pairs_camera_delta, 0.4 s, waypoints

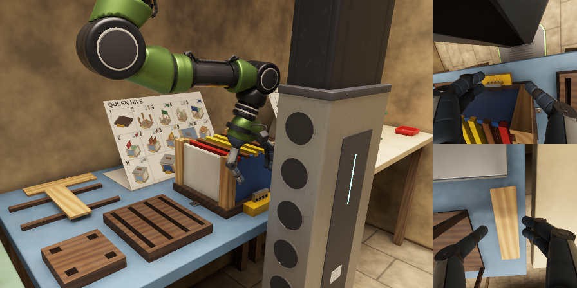R 388 -19 1409, -4 96 29, 74 -16 65, 57, tips 0 -38 146, 12 37 146, -12 37 146. L 97 69 832, 26 88 39, -87 39 -31, 68, tips 0 43 146, 12 -42 146, -12 -42 147. Base. Camera 455, 3 -96 -29

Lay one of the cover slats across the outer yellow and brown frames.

R: position x=+27 y=+24 z=-22 rotation rx=+0.6 ry=-0.5 rz=-1.7 grip=+1 thumb thumb_x=+0 thumb_y=-1 thumb_z=+0 index index_x=+0 index_y=+1 index_z=+0 middle middle_x=+0 middle_y=+0 middle_z=+0 | L: position x=-1 y=+0 z=+0 rotation rx=+0.0 ry=+0.0 rz=+0.0 grip=+1 thumb thumb_x=+0 thumb_y=+0 thumb_z=+0 index index_x=+0 index_y=+0 index_z=+0 middle middle_x=+0 middle_y=-1 middle_z=+0 | base forward=-1 left=+1 turn_left=+0.0
